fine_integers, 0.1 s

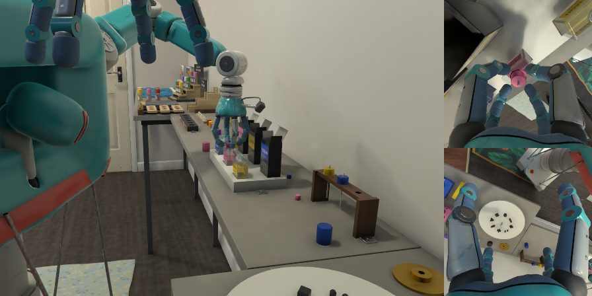R 295 -140 324, 0 0 -100, 0 100 0, 126, tips 0 -73 123, 72 0 123, 0 72 123, -72 0 123. L 306 530 88, -1 0 -100, 38 -93 0, 33, tips 0 23 123, 24 0 123, 0 -23 123, -23 0 123. Base. Camera 424 -423 321, -14 96 -25, 99 15 1
29460,-14038,32390,10,-31389,-13,12610,0,-7256,12322,7236,0,12328,0,7238,12328,-7237,0,12328,30600,52958,8832,30797,6056,-98,3323,0,2347,12278,2366,0,12266,0,-2316,12283,-2341,0,12330,0,0,0

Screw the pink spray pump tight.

29439,-14042,32397,10,-31397,-14,12610,0,-7253,12323,7235,0,12329,0,7235,12329,-7235,0,12329,30521,52945,8799,28374,13373,-88,3287,0,2271,12304,2306,0,12289,0,-2275,12314,-2352,0,12326,-2,0,1
